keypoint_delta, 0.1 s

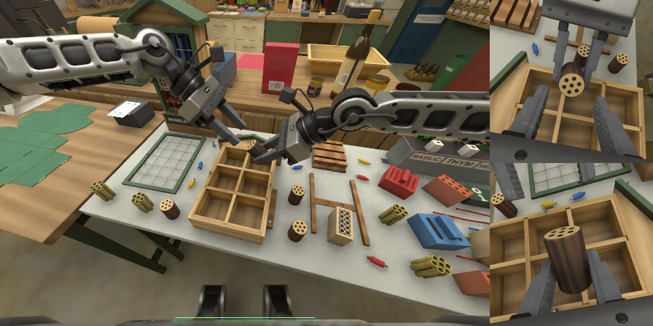R 42 299 293, -69 71 17, 23 0 97, 35. L -18 239 308, 69 71 -16, -23 0 -97, 50. Base. Head 0 49. Camera 443, 0 75 66, 100 0 0

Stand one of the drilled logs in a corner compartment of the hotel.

R500500500503500510498500490 L502502499 B500500500 E500500
